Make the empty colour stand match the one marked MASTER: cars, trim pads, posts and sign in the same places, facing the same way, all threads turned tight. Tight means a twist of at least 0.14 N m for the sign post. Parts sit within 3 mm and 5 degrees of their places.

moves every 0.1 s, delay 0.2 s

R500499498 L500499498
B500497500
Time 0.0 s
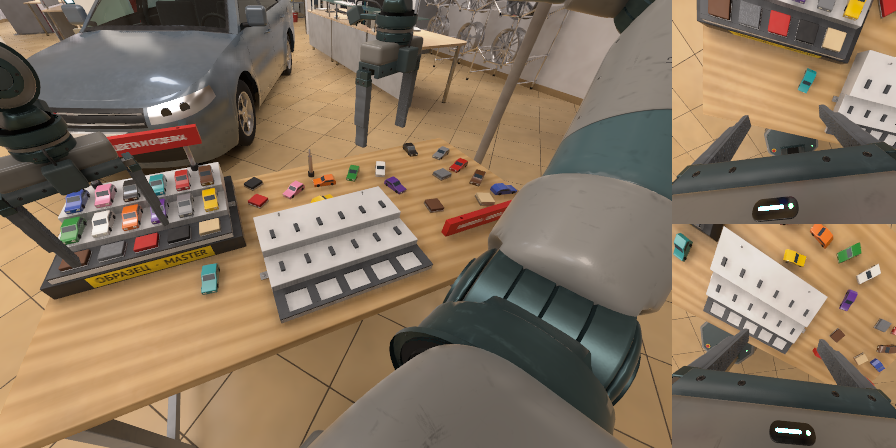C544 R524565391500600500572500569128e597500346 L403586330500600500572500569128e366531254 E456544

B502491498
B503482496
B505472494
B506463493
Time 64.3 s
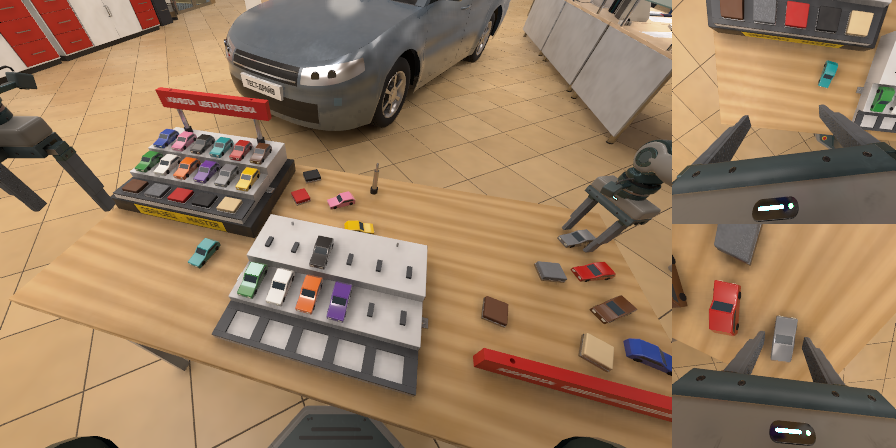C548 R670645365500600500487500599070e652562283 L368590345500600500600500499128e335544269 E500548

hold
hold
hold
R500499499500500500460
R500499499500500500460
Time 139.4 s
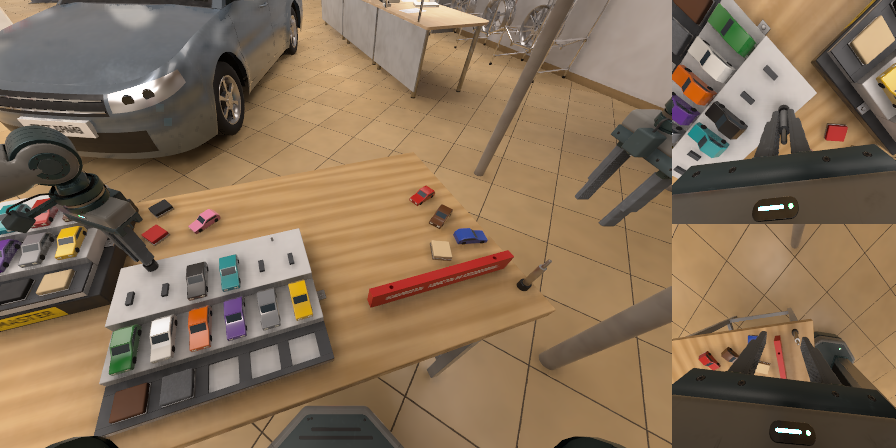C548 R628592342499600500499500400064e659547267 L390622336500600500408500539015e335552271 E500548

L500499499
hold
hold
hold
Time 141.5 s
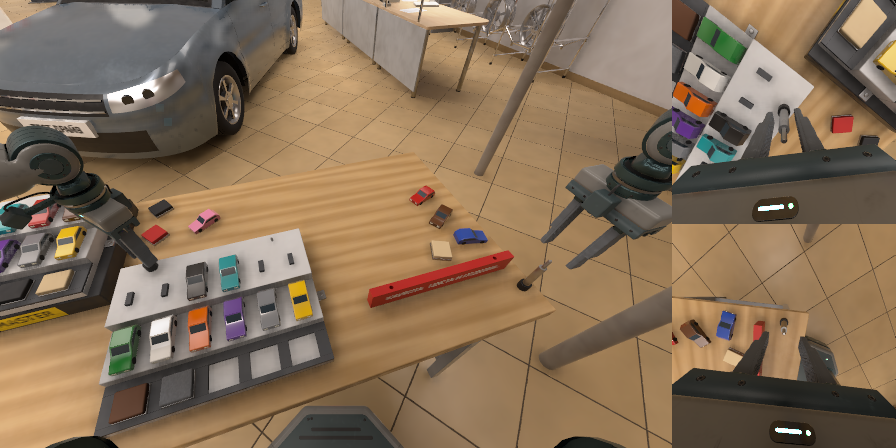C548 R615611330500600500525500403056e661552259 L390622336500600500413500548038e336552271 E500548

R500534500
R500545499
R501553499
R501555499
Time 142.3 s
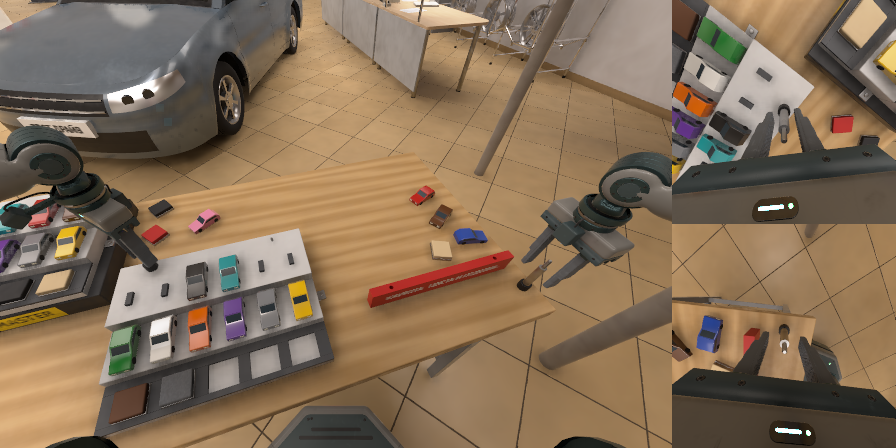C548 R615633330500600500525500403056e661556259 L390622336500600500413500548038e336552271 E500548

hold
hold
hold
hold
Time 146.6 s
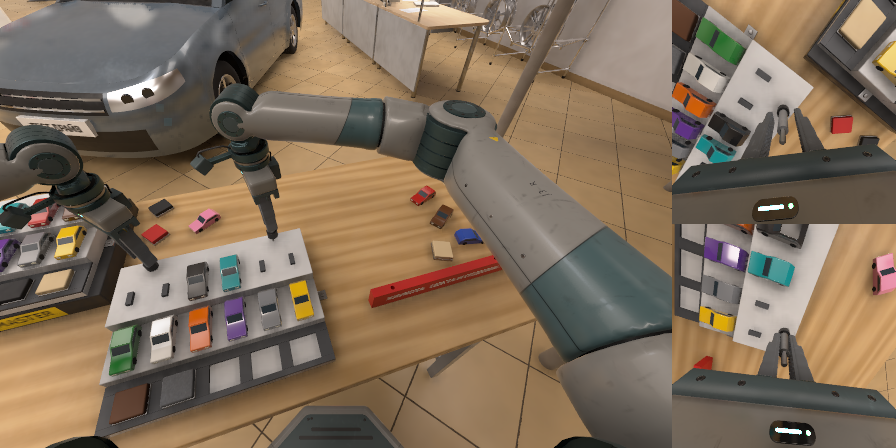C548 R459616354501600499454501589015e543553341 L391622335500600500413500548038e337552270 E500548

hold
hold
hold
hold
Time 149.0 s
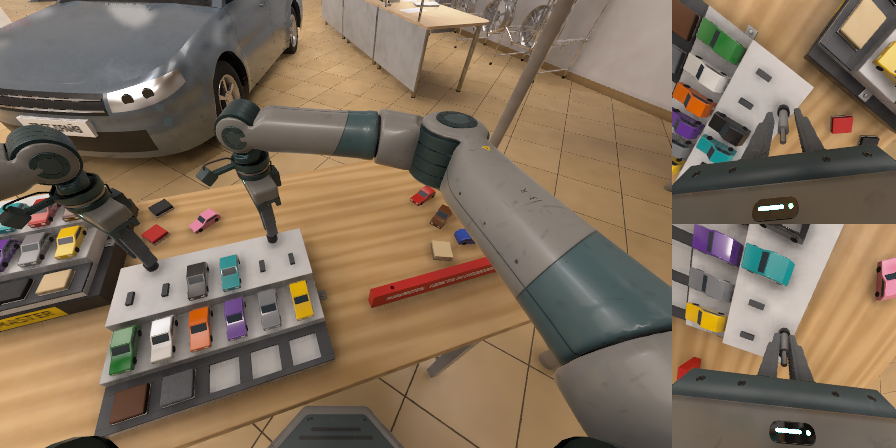C548 R459621356500600500451500587015e542556341 L391622335500600500413500548038e336552270 E500548

R501500500500566500500
R501500500500569500500
R501500500500570500500e498503500
R501500501500570500500
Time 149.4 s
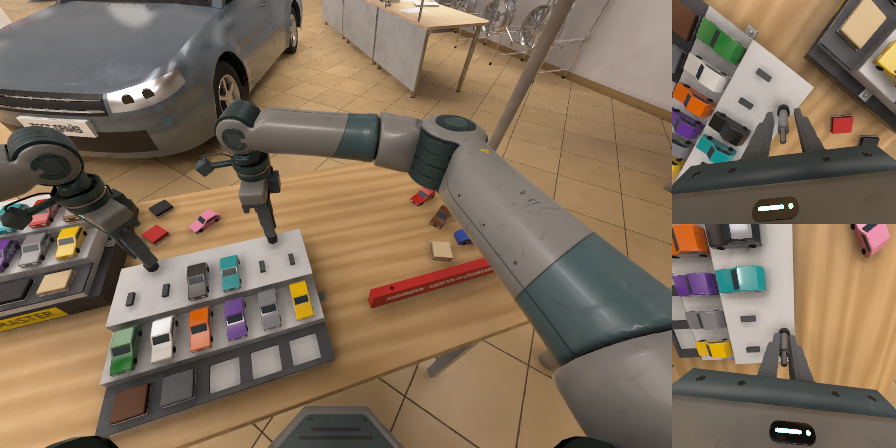C548 R459622356500600500500500600015e542558340 L391623335500600500413500548038e336552270 E500548

R501500501500570500500
R501500501500570500500
R502500501500571500500
R502500502500571500500
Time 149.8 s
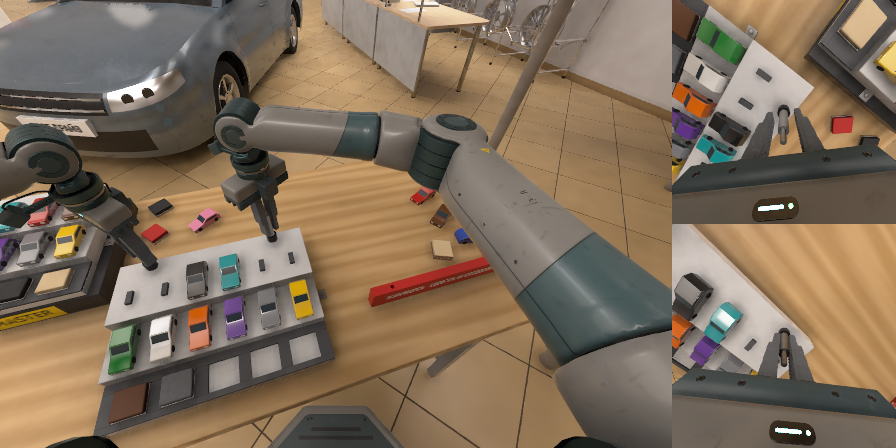C548 R459621356500600500569500573015e542557341 L391621336500600500413500548038e336552271 E500548

R502500502500571500500e498505499
R502501502500571500500
R503501502500571500500
R503501502500571500500
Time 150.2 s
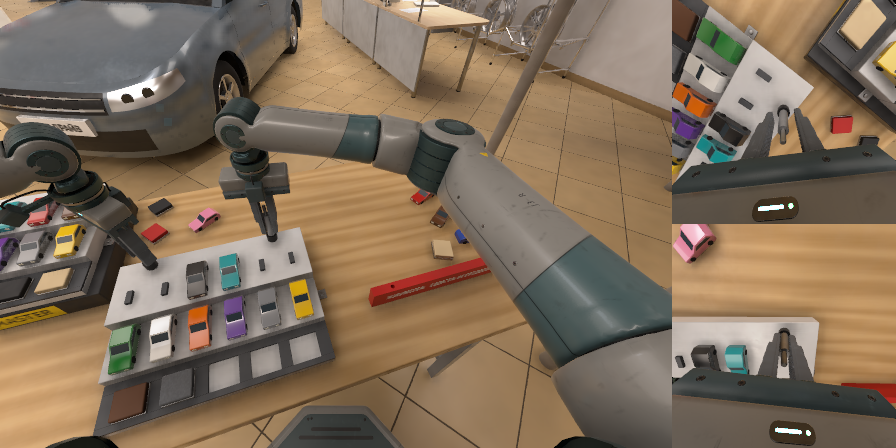C548 R459621355500600500600500505015e542559340 L391621336500600500413500548038e337552271 E500548

R503501502500570500500e499507499
R503501502500570500500
R504501502500567500500
R504501501500550499500
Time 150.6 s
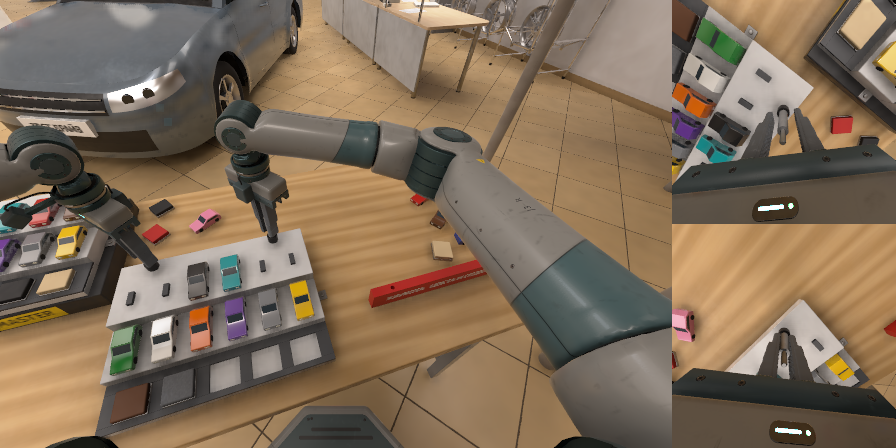C548 R458622355500600500575500434015e542562340 L391622336500600500413500548038e337552271 E500548

R504501501500529499523
hold
hold
hold
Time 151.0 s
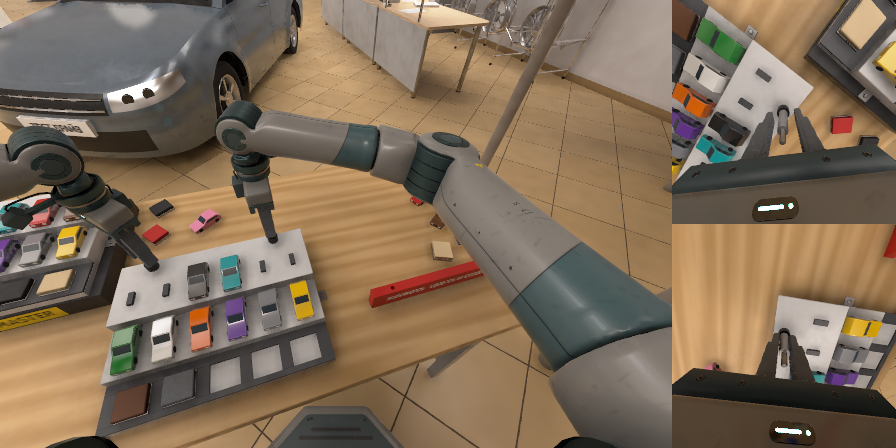C548 R459622356500600500526500403033e542564340 L391622336500600500413500548038e337552271 E500548

R500498498
hold
hold
hold
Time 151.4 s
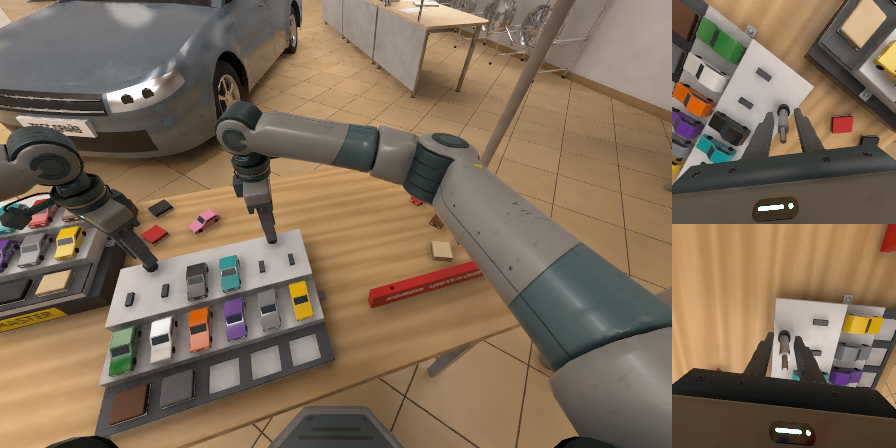C548 R459622356500600500523500403038e542564339 L391622335500600500413500548038e336552270 E500548

R501500499500484501500 L501500499500483500500
R500501499500467501500e498495501 L500501498500466500500
R500503498500449500500 L500503498500449500500
R500504498501438500500 L500504498500438500500
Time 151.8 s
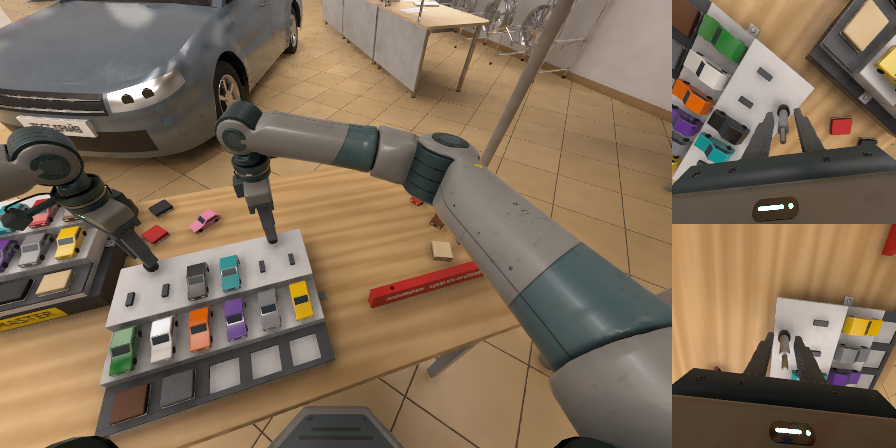C548 R459622356500600500530500405038e542564339 L391622335500600500409500541038e336552270 E500548

R500504498501432500500 L500504498500432500500
R500504498500430500500 L500504498500429500500e499500499
R500503499500429500500 L500503498500429500500e501500501
R500503499500429500500 L500503499500429500500
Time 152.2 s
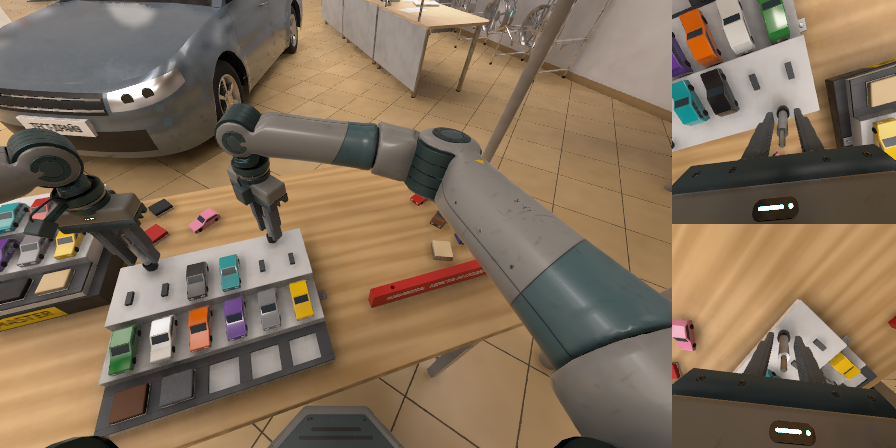C548 R458623355500600500582500443038e542562340 L391623335500600500403500477038e336553270 E500548

R500503499500429500500 L500502499500428500500
R501502499500429500500e499496500 L500502499500428500500
R501502499500428500500 L501502499500428500500
R501501499500428500500 L501502499500428500500
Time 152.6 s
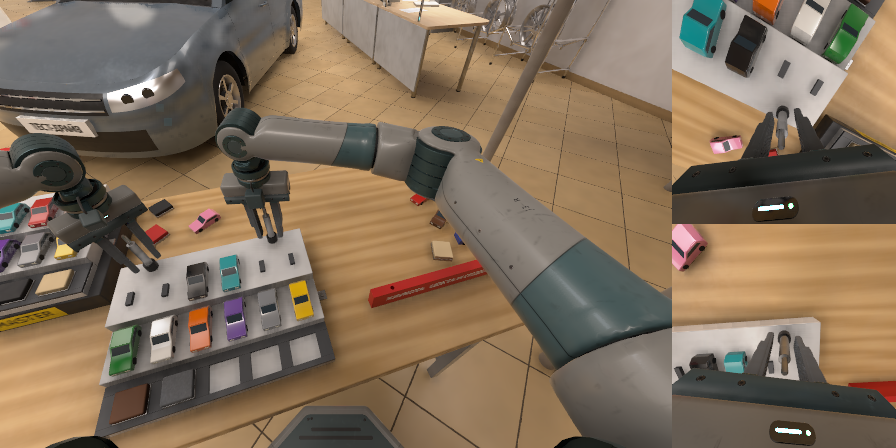C548 R458625355500600500599500517038e542562340 L390625335501600500447500415038e336553269 E500548

R501502499500428500500e499496500 L501502499500428500500
R501501499500429500500 L501501499500428500500e501500503
R501502499500429500500 L501501499499428500500
R501501499500429500500 L501501499499428500500
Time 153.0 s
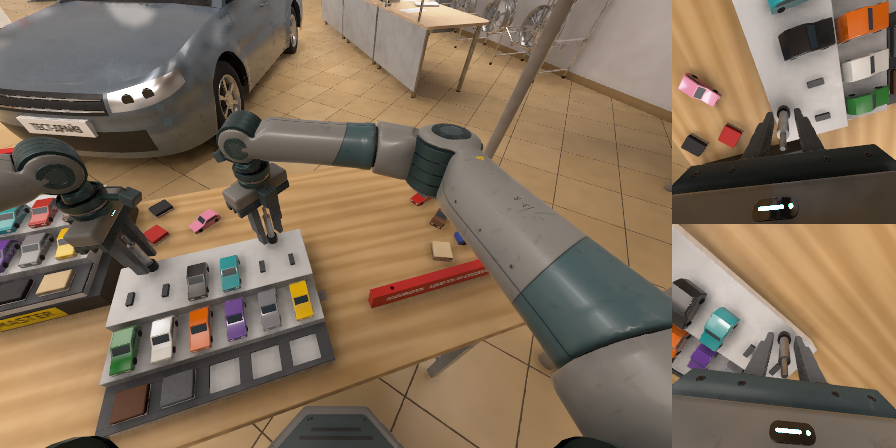C548 R458626355500600500558500582038e542561340 L390626335500600500523500403038e336554269 E500548

R501502498500428500500 L501502499499428500500
R501502499500428500500e497495500 L501502499500429500500
R501502499500428500500 L501502499500429500500
R501501499500428500500 L501501499500429500500e501498503
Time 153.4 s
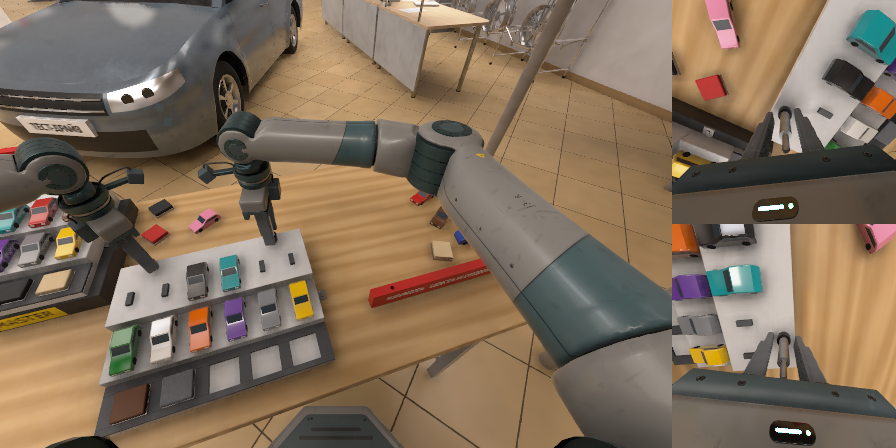C548 R458627355500600500484500599038e542560340 L390627335500600500585500448038e336554270 E500548

R501501499500429501500 L501502499500428500500
R501501499500429501500 L501501499500428500500
R501502499500429501500 L501501499500428500500
R501502499500428500500e497497500 L501501499500428500500
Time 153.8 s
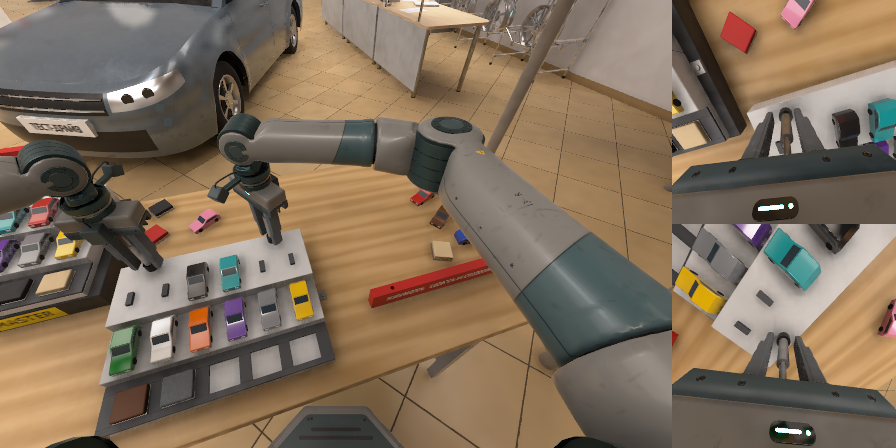C548 R458628355500600500419500558038e542558340 L390628335500600500597500523038e336554270 E500548

R501502499501428500500 L501502499500428500500e500501501
R501501499501428500500 L501502499500428500500
R501501499500428501500 L501501499500428500500
R501502499500430500500 L501501499500429500500
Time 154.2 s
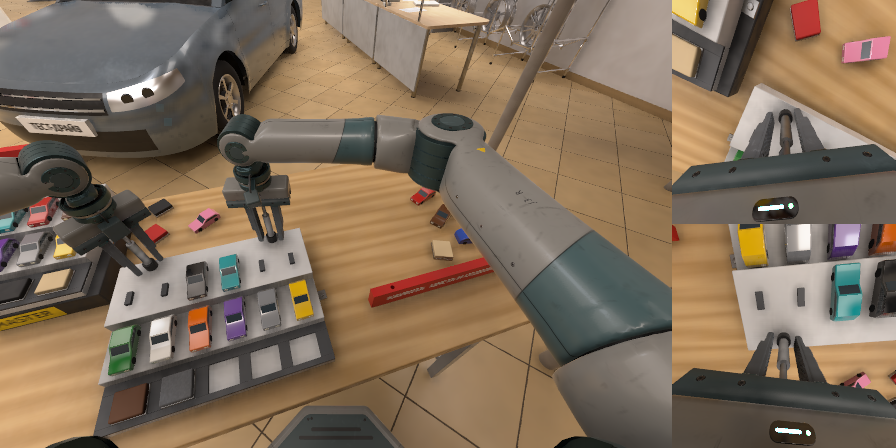C548 R458628355500600500401500484038e542557340 L390628335500600500553500585038e336554270 E500548

R501502499500434500500 L501502499500434500500
R501501499500442500500 L501502499500442500500
R501500499500460500500 L501501499500460500500
R501500499500478500500
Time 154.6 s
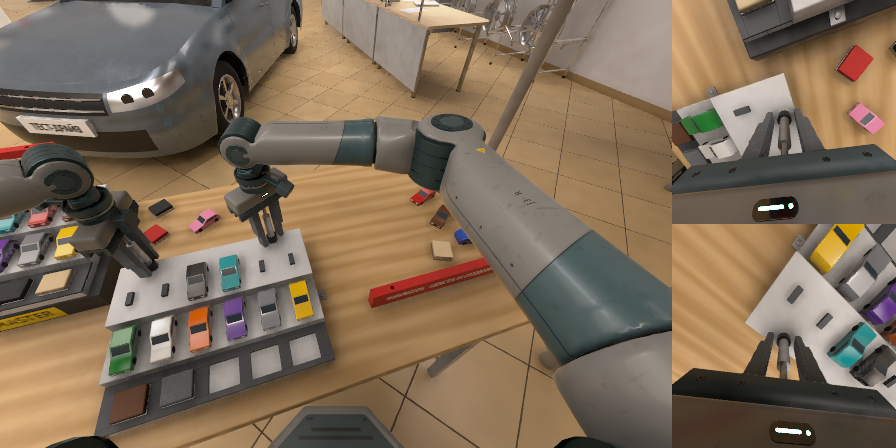C548 R458629355500600500439500421038e542557340 L390629335500600500480501598038e336555270 E500548

L501499499500491500500
hold
hold
hold
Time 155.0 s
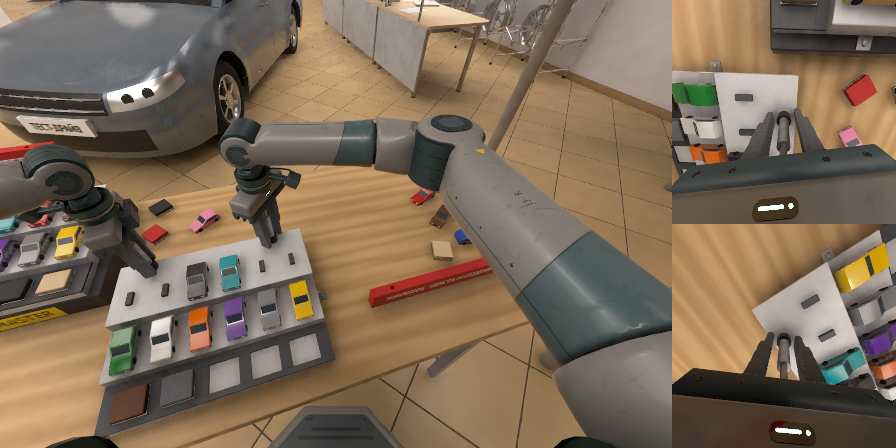C548 R458629355500600500462500408038e542557340 L390630335500600500455501589038e336555270 E500548

R501499498500500500462 L501498499501500500462
hold
hold
hold
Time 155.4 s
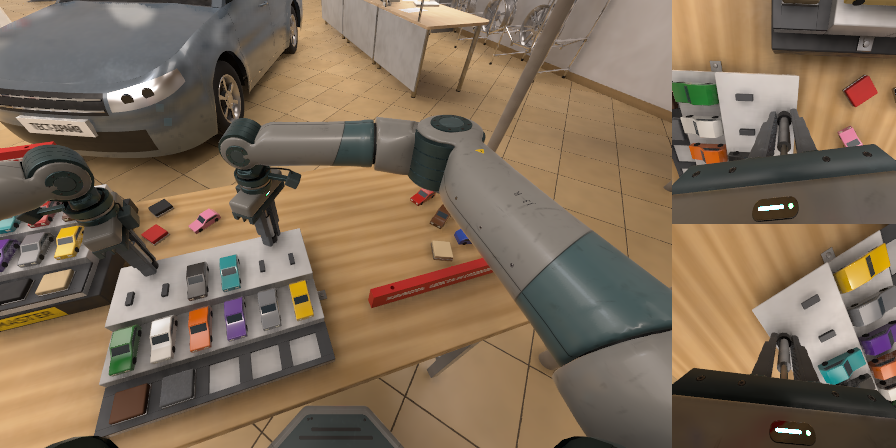C548 R458629356500600500462500407025e542558340 L390630335501600500454501589025e336555270 E500548

R501499498500503500500 L501498500500504501500
R501499498500522501500e500500500 L501498500500522501500
R501499498500544501500 L501499500500544500500
R501499498500562500500 L501499500501562500500e500497501
R501499498500571500500 L501499499501570500500
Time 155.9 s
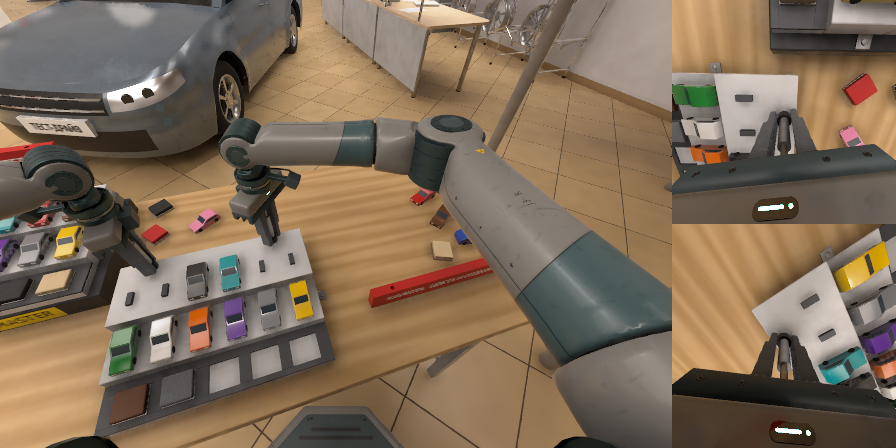C548 R458630355500600500457500410025e542558340 L390630335500600500459500591025e336555270 E500548

R501499498500574500500 L501499499500573500500
R501499498500575500500e498504499 L501499498500574500500
R501499498500575500500 L501499498500575500500
R501499498500575500500 L501499497500575500500
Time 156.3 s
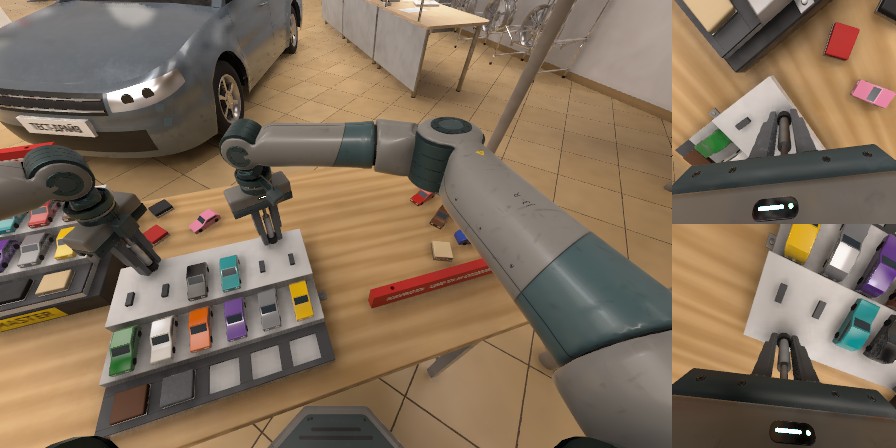C548 R458630355500600500409500458025e542559340 L390630335500600500528500596025e336555270 E500548

R500499498500575500500e498505499 L501499497500575500500
R500499498500574500500 L500499496500575500500
R500499498500574500500 L500499496500574500500
R500499498500574500500e498505499 L499499496500574500500
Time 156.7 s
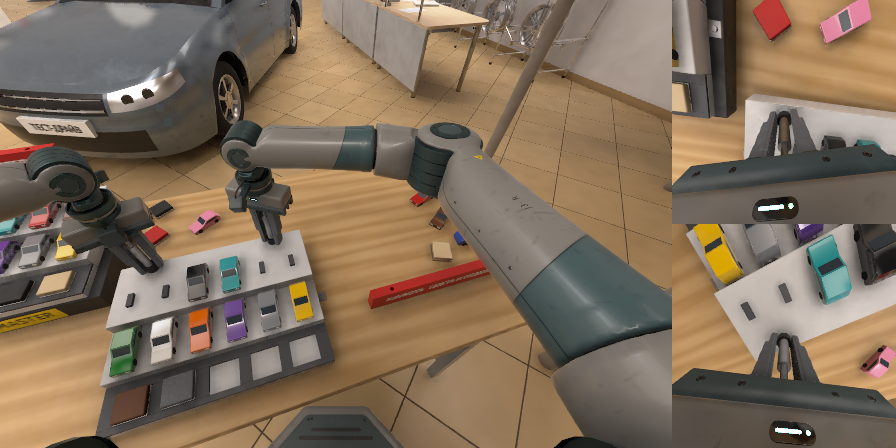C548 R458631355500600500407500538025e542561340 L390631335500600500589500545025e336555270 E500548

R500499498500575500500 L499499495500574501500
R500499498500575500500 L498499495500575501500
R500499499500574500500e498505500 L497499496500575501500e501498500
R500499499500574500500 L497499496499575501500e500497502
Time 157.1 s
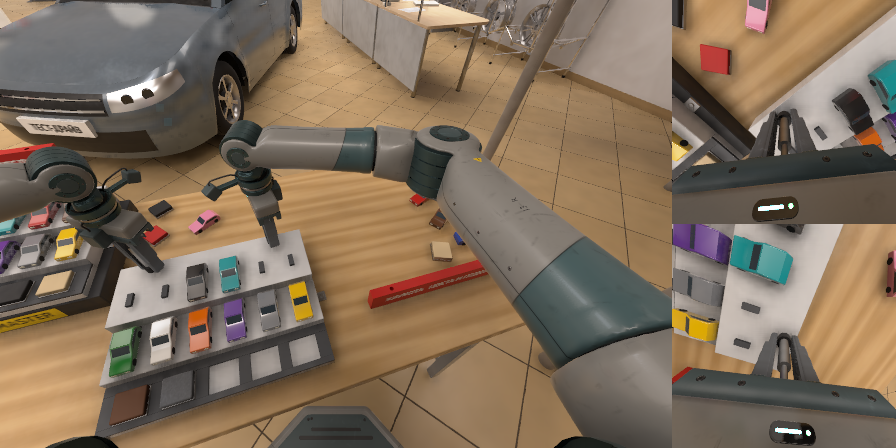C548 R458631355500600500464500593025e541562339 L391631335501600501594500466025e336556270 E500548

R500499499500574500500 L496499496500574502500
R500499499500575500500 L496499497500574502500
R500499499500575500500 L495499497500574502500
R500499499500575500500e498506499 L495499498500574502500
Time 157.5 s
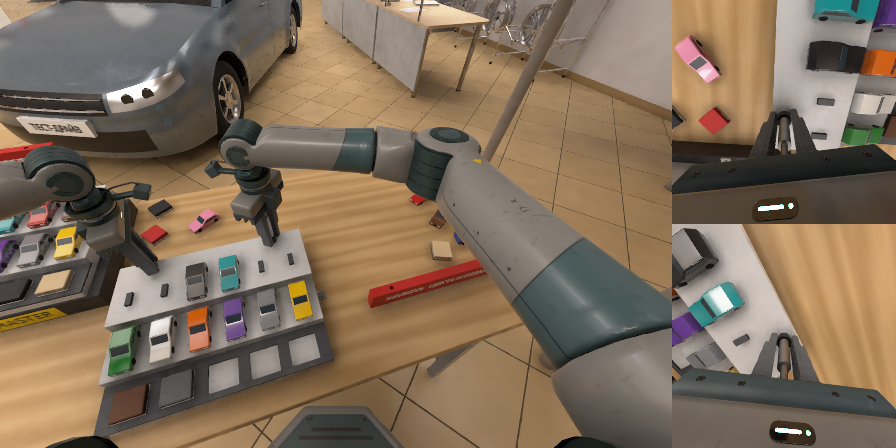C548 R458630355500600500542500591025e541562340 L391630335501600500540500408025e336554270 E500548

R500499499500574500500 L495499498501574502500
R500499499500574500500 L495499499501574502500
R500499499500574500500 L495499499501574501500
R500499500500574500500 L495499500501574501500e500498501
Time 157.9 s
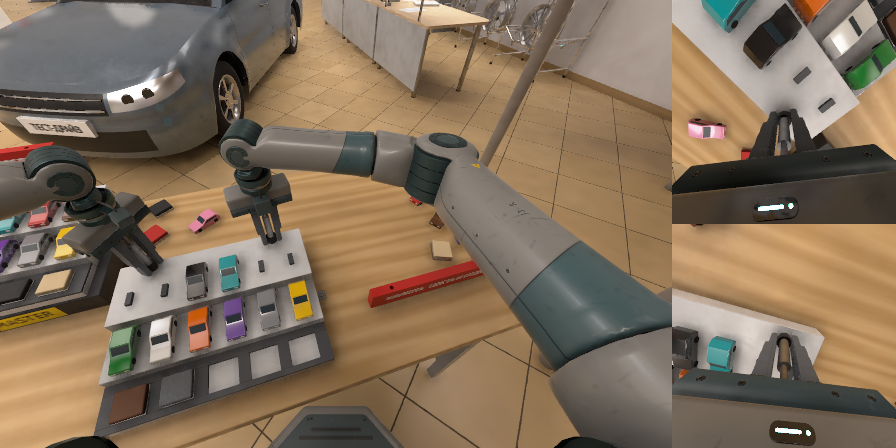C548 R458630355500600500595500531025e541565339 L391630335501600499461500408025e336554270 E500548

R500499499500574500500 L496499500501574501500e500497501
R500499499500574500500 L496499501501574501500e500497501
R500499499500575500500 L497499501502574501500e500499500
R500499499500571500500 L497499501502571500500
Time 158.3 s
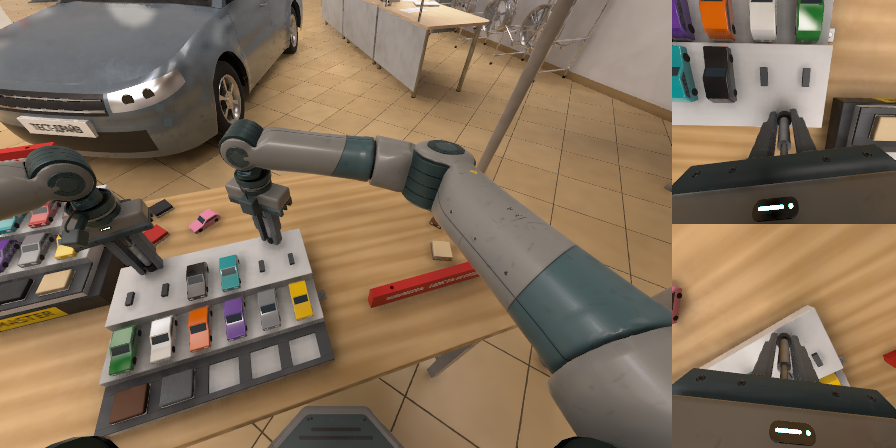C548 R458630355500600500588500453025e541568339 L391630335501600499406500466025e336554270 E500548

R500499499500552500500 L498499501501552500500
R501499499500530500500 L498499501501530500500
L499499501
hold
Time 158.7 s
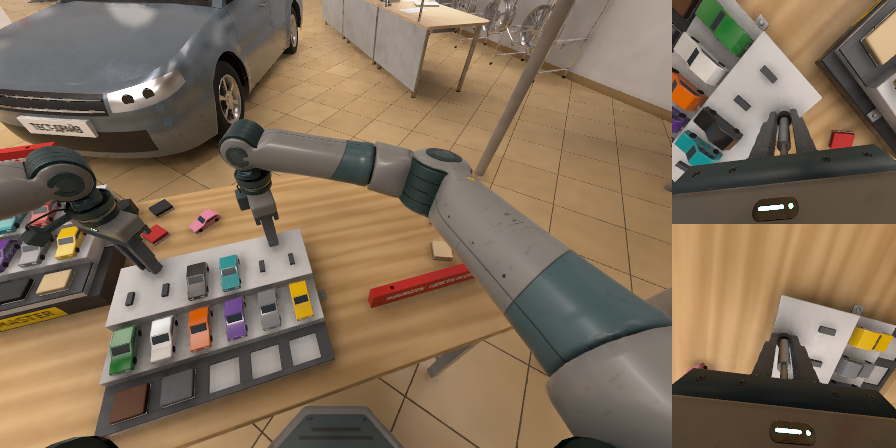C548 R458630356500600500532500405025e541571338 L391630335500600499408501539025e336554270 E500548

hold
hold
R501499499 L501499499500500500500
hold
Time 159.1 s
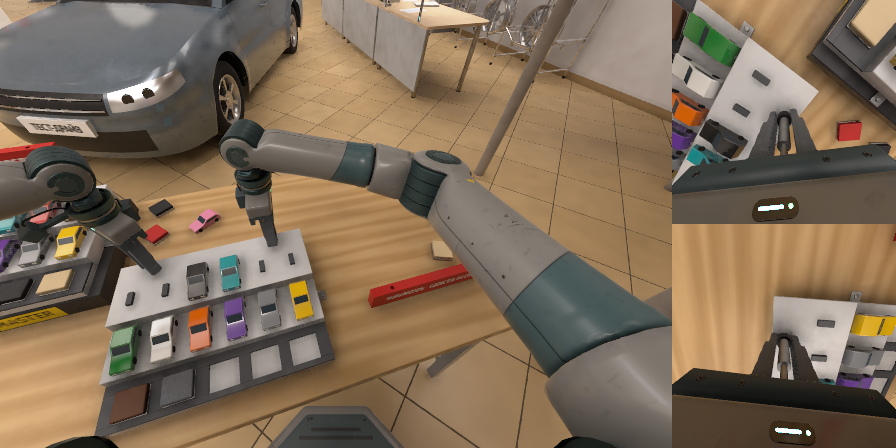C548 R458630356500600500521500402025e541572338 L391630335500600499413501550025e336554270 E500548

hold
hold
L501499499500500500500
hold
hold
hold
R501499499500500500510 L501499499500500500510
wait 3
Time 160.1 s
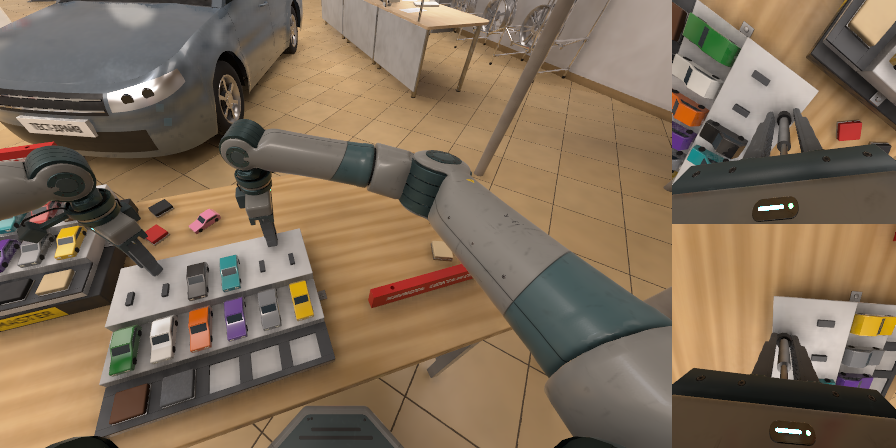C548 R458630355500600500521500402035e541572338 L391630334500600499413501550035e336554270 E500548

hold
R501499499500487500500 L501498500501487500500
R501499499500467500500 L500498501501466500500
R501499499500448500500 L500499501501447500500
R501499499500436500500 L500499500500435500500
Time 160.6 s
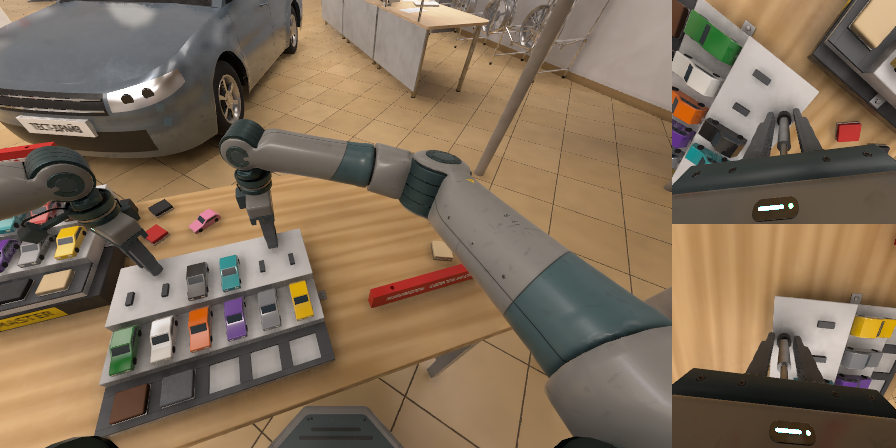C548 R458630355500600500527500404035e541572338 L391630334500600499410500544035e336554270 E500548

R501498499500430500500e500488502 L500499500500430500500
R501498499500428500500 L501498499500427500500
R501498499500426500500 L501498499500426501500e500499502
R501499499500426500500 L501498499500426501500
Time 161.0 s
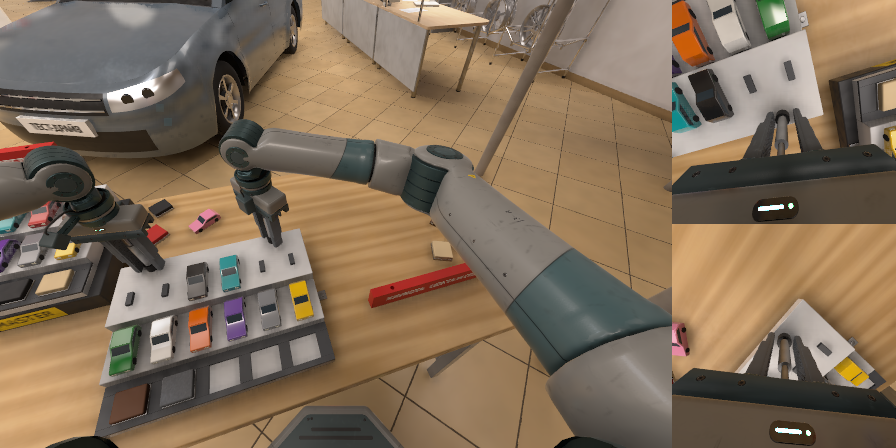C548 R458630355500600500582500442035e541569339 L390630335501600500403500477035e336555270 E500548

R501499499500426500500 L501499499500426500500
R502499499500426500500 L501499499500425500500
R501499499500426500500e499491501 L501499499500425500500
R501498499500426500500 L501498499500425500500
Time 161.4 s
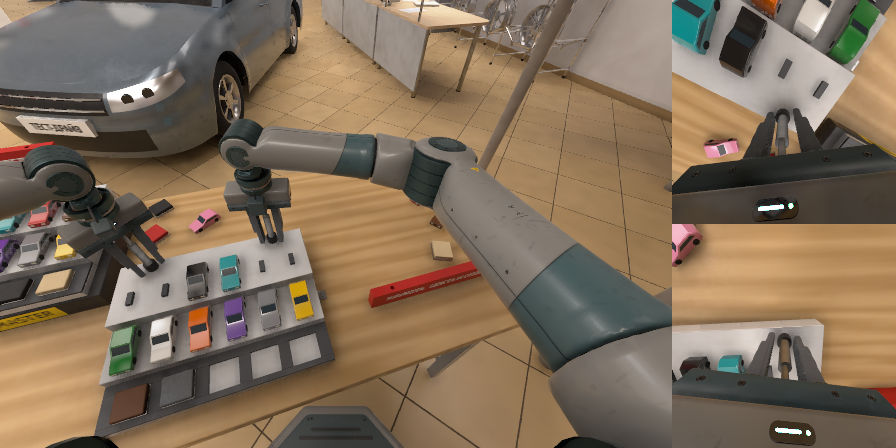C548 R458630355500600500598500519035e542566339 L390630335500600500449500414035e336554270 E500548

R501498499500426500500 L501498499500426500500
R501499499500426500500 L501499499500426500500e501498503
R501499499500425500500 L501499499500426500500
R501499499500425500500 L501499499500425500500
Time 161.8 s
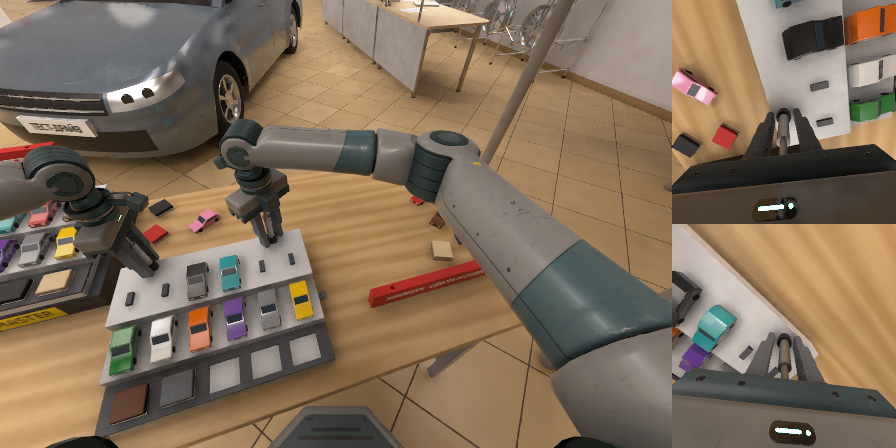C548 R458630355500600500554500584035e542564340 L390630335500600500528500404035e336555270 E500548

R501499499500425500500e499494500 L501498499500425500500
R501499499500426500500 L501499499500425500500
R501498499500426500500 L501498499500426500500
R501498499500426500500 L501499499500426500500
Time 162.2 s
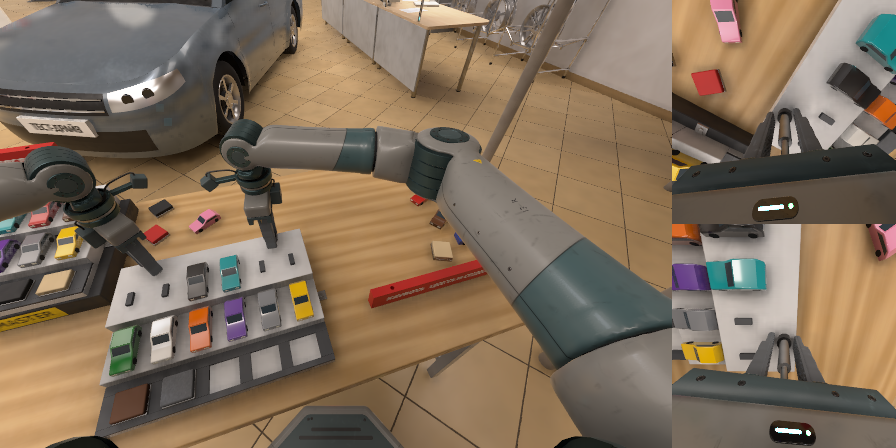C548 R458630355500600500475500597035e542562340 L390630335500600500589500455035e336555270 E500548

R501498499500426500500e500495500 L501499499500426500500
R501499499500426501500 L501499499500425500500e499500500
R501499499500426501500 L501498499500425500500
R501499499500426500500 L501498499500425500500
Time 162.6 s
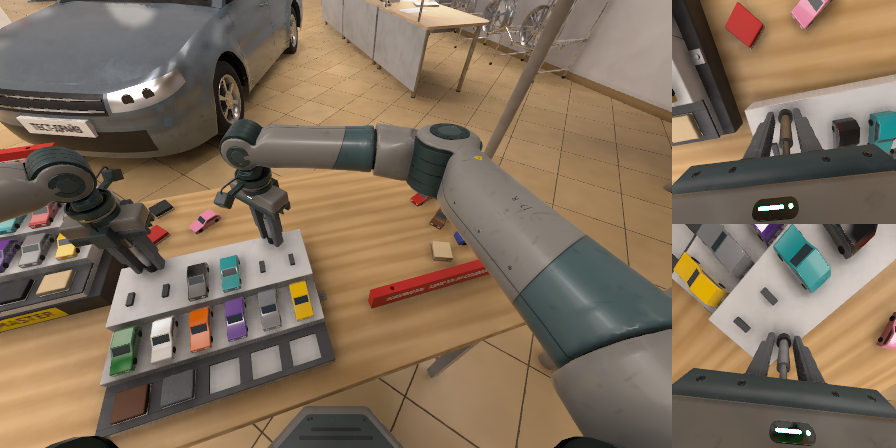C548 R458630355500600500413500549035e542561340 L390630335500600500594500533035e336556270 E500548

R501499499500425500500e497494500 L501498499500425500500
R501499499500425500500 L501499499500426500500
R501499499500426501500 L501499499501426500500e500501500
R501498499500426501500 L501498499501426500500
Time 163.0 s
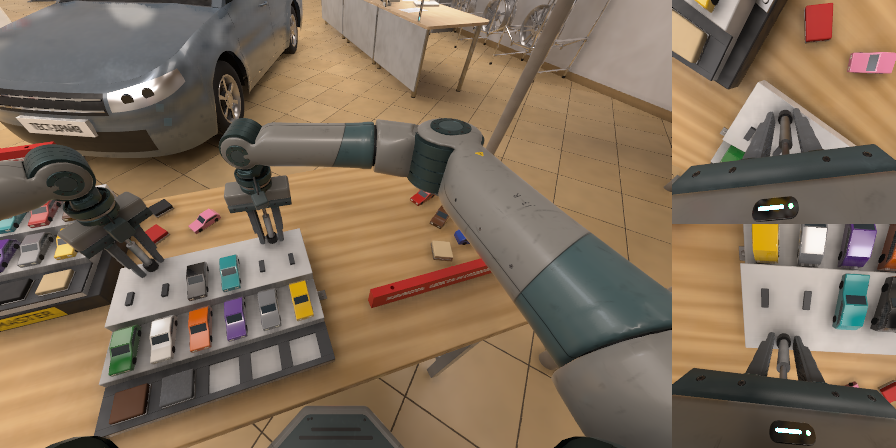C548 R458629355501600500404501470035e542559340 L390629335500600500540501592035e336555270 E500548

R501499499500436501500 L501498499501436500500
R501499499500457500500 L501499499500457500500
R501499499500478500500
R501499499 L501499500500491500500
